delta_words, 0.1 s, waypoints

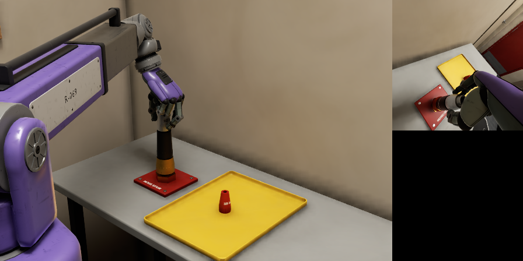R -85 509 1281, -21 97 11, 86 23 -45, 33, tips 15 22 122, 24 70 124, 5 69 123, -8 29 64, -17 31 56. Base. Camera 1483, 0 39 92, 100 1 0

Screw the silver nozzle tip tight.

R away 2 ccw 31 open 16t500495500i499511498m501511499r499500507l500499507 B501500500
